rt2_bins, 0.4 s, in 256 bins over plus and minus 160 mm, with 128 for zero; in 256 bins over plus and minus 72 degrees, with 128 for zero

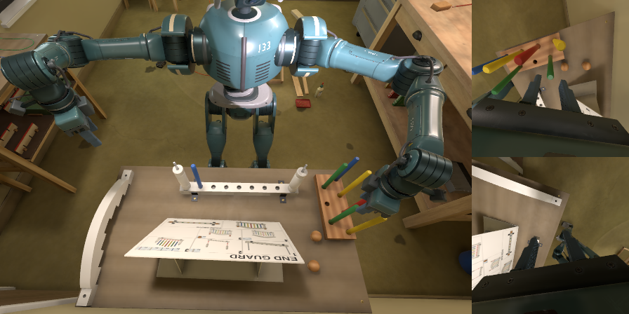R 387 -413 331, -1 0 -100, -87 -50 1, 48. L 544 331 251, 0 0 -100, 87 -50 0, 35. Base. Camera 726 -16 807, -50 0 -87, -2 100 1

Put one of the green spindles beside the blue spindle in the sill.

0 128 128 128 128 128 128 144 128 129 126 128 128 128 174 128 128 128
